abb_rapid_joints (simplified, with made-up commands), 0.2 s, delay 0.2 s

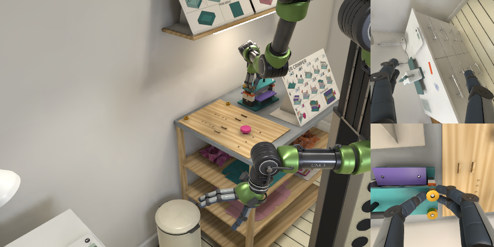R joints 87 18 69 -32 -67 -119, 57 -750 135, 4 4 -100, 78 62 6, 17, tips 0 -18 145, 12 16 145, -12 16 145. L joints -5 -26 121 0 -85 0, 416 190 198, 76 -7 -65, -64 6 -76, 126, tips 0 75 145, 12 -74 147, -12 -74 147. Torso joints 838. Base. Camera 556 947 996, -6 -85 -52, -99 10 -6
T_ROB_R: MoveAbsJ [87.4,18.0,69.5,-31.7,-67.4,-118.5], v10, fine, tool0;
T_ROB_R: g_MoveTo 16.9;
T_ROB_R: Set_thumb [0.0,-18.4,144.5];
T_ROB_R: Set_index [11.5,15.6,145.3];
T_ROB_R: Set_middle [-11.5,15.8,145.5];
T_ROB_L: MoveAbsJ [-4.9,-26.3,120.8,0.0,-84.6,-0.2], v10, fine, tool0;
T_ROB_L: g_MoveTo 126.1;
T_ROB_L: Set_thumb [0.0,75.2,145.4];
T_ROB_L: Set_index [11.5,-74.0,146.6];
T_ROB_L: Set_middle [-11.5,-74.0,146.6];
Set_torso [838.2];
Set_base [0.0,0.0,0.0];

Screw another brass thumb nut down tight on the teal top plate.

T_ROB_R: MoveAbsJ [86.4,28.8,52.7,-34.7,-96.3,-67.2], v400, fine, tool0;
T_ROB_R: g_MoveTo 0.3;
T_ROB_R: Set_thumb [0.0,-4.3,139.1];
T_ROB_R: Set_index [11.5,6.7,142.1];
T_ROB_R: Set_middle [-11.5,5.6,142.4];
T_ROB_L: MoveAbsJ [-4.8,-26.3,120.7,0.0,-84.6,-0.3], v10, fine, tool0;
T_ROB_L: Set_index [11.5,-74.1,146.5];
T_ROB_L: Set_middle [-11.5,-74.1,146.5];
